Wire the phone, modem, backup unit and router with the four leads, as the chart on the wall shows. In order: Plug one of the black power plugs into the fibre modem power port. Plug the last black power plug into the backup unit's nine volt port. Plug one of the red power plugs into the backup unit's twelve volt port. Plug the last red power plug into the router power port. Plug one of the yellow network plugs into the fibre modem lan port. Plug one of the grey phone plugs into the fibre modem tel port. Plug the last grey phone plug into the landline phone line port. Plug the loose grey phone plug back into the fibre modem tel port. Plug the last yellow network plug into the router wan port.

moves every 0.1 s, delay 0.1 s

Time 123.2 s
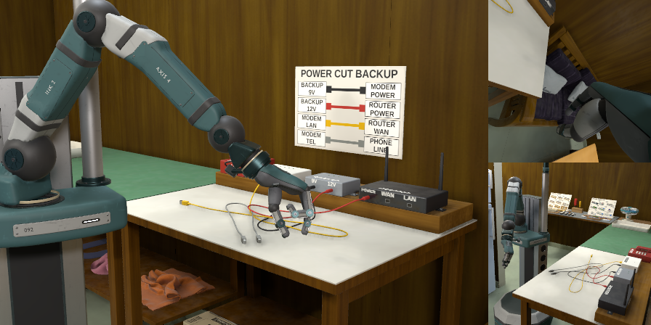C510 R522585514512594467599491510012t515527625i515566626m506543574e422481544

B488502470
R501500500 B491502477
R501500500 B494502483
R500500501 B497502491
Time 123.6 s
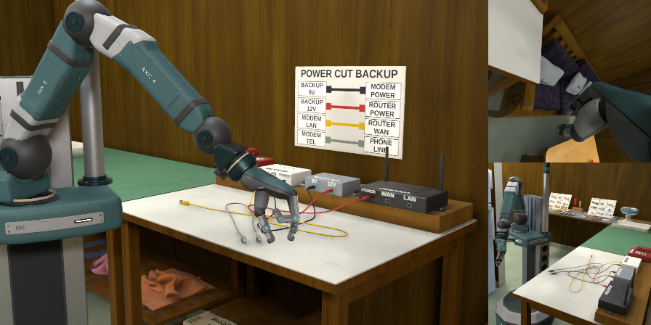C510 R516585508509594466600491503012t515527625i515566626m506543574e419481545

B498502496
R500500500 B494502501
B487502506
B478501516
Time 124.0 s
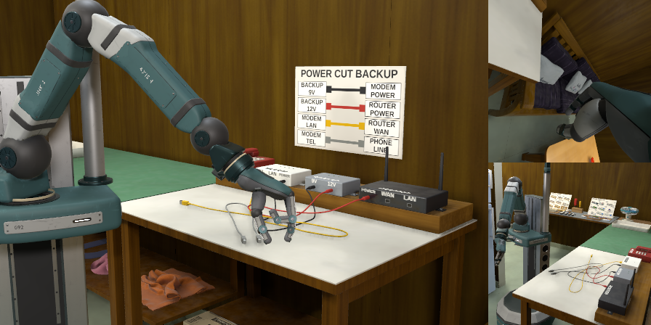C510 R515585508509594466600491502012t515527625i515566626m506543574e417481547

B470501526
R500499502 B462500534
B455499540
B449498545
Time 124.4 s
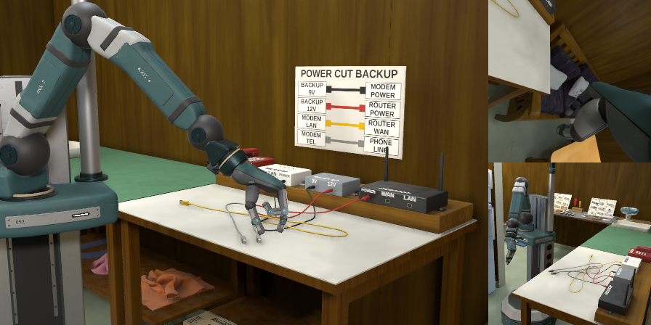C510 R512585531511594467599491508012t515527625i515566626m506543574e412481563

B443497547
R500500500500500500500 B437497550
B433496551
B429495552
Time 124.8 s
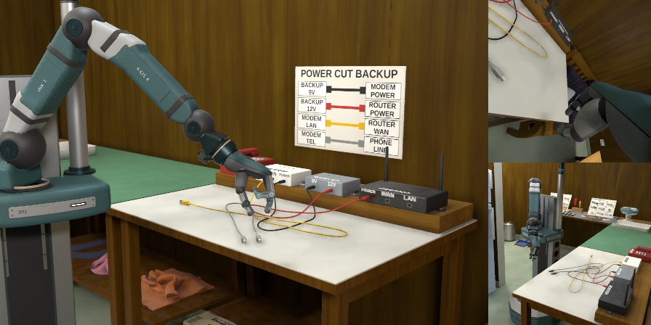C510 R506585571515594468598491520012t515527625i515566626m506543574e403481591

B427495552
R499499500 B425495550
B425495549
B425495548
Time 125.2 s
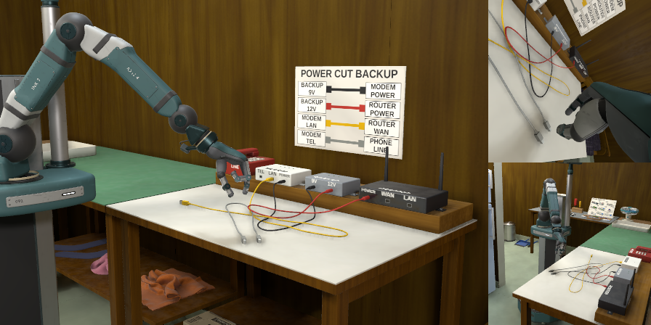C510 R491585618519594471594491534012t515527625i515566626m506543574e386481623

B426495546
B428495544
B431495540
B435496537
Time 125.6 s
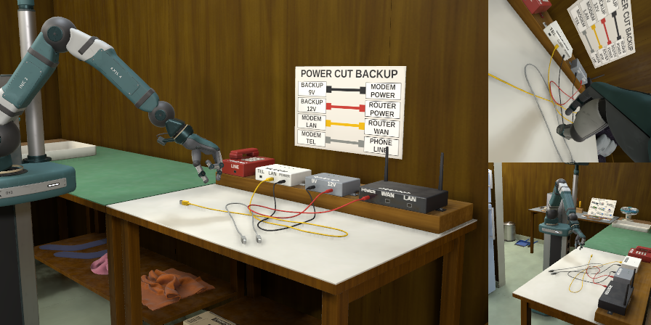C510 R470585661523594474588491546012t515527625i515566626m506543574e366481652

B440496533
B446497530
R500500500 B452497526
B459498522
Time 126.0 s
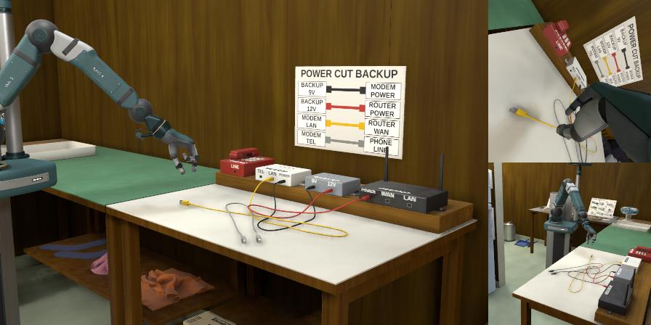C510 R450585691526594476583491555012t515527625i515566626m506543574e348481671

B466498518
R500500499 B474498512
B482498507
B490499502
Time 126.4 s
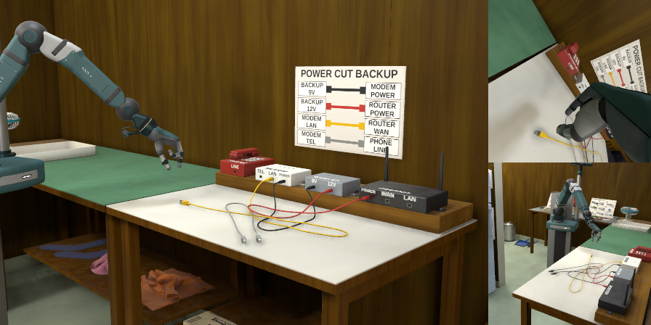C510 R439585705527594477581491558012t515527625i515566626m506543574e338481680

B497499503
B502499513
B505499528
R500500501 B507499544
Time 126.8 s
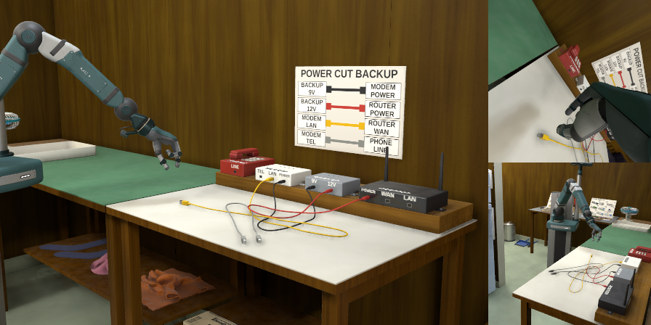C510 R439585709527594478579491561012t515527625i515566626m506543574e338481682

R500500501 B508499557
R500500501 B510499567
B512499574
R500500500 B513500580
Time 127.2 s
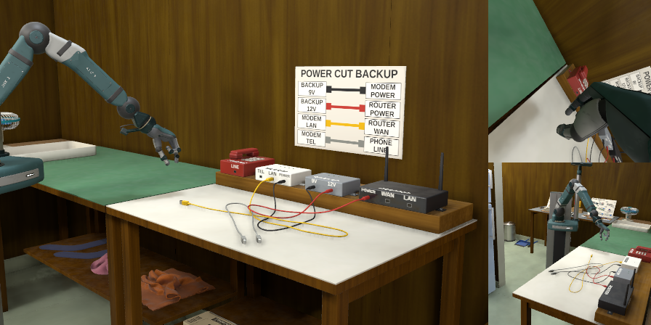C510 R434585734531594483568491573012t515527625i515566626m506543574e339481690

B513500584
B513500585
B512500581
B512500576
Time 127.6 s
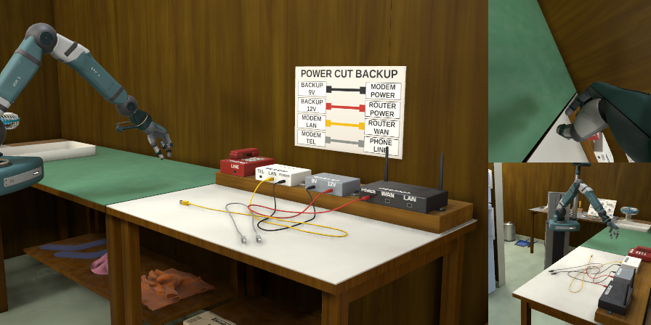C510 R423585765534594490550491586012t515527625i515566626m506543574e339481701

B511499567
B509499556
B507499544
B505499528
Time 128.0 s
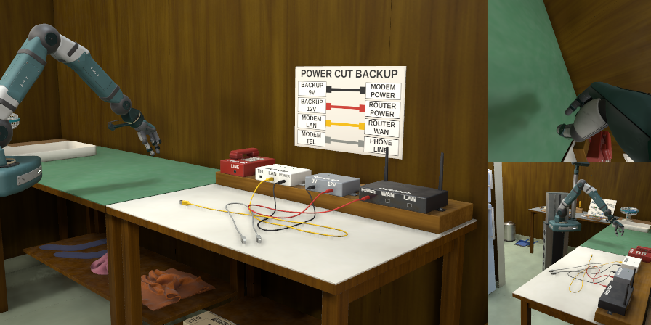C510 R410585785535594495536491593012t515527625i515566626m506543574e338481709

R501500499 B503499513
R501500498
hold
hold
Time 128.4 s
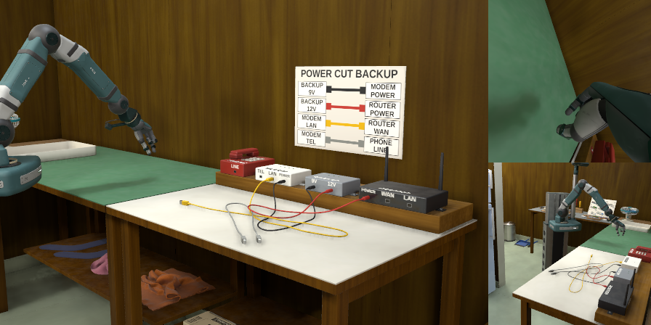C510 R408585787535594496533491594012t515527625i515566626m506543574e338481710

hold
R505499488500502500500 B500500500
R511499474500505500500
R518498461500508500500
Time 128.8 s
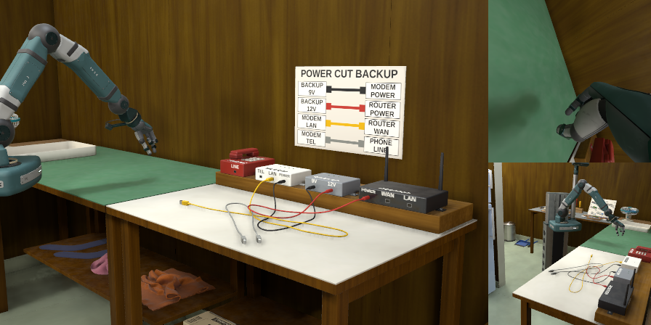C510 R410585783535594495536491593012t515527625i515566626m506543574e338480708

R522499452500510500500
R525498445500511500500
R527498440500512500500
R529497438499513500500
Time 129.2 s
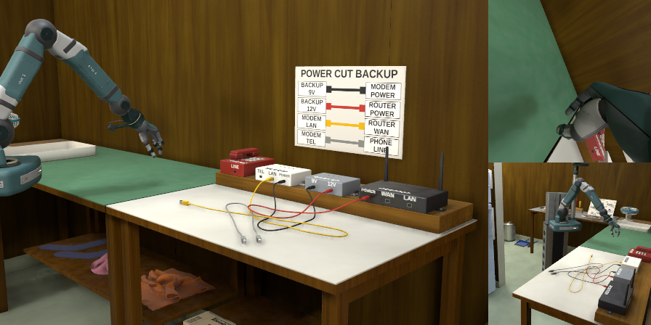C510 R419584761534594490550491586012t515527625i515566626m506543574e338477700

R529498437499514500500
R529498437500514500500
R529498436500514500500
R530498436499514500500
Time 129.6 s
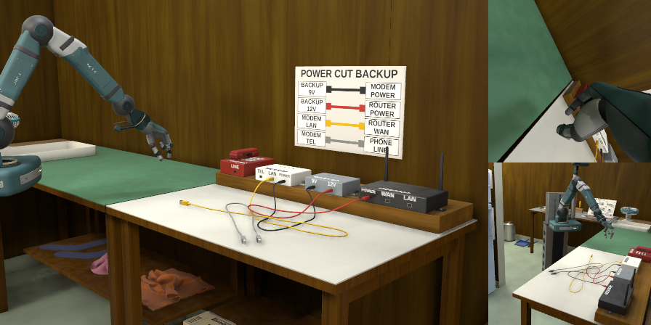C510 R430583737531594484566491575012t515527625i515566626m506543574e340476692

R530498436499514500500
R529498436499514500500
R529498435499514500500
R529497435499514500500
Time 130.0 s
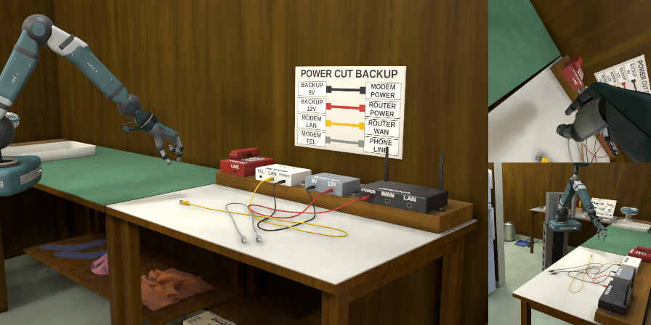C510 R442582711527594478579491560012t515527625i515566626m506543574e343476685

R529498436500513499500
R529498436499513499500
R529498435499513500500
R528498436499512500500
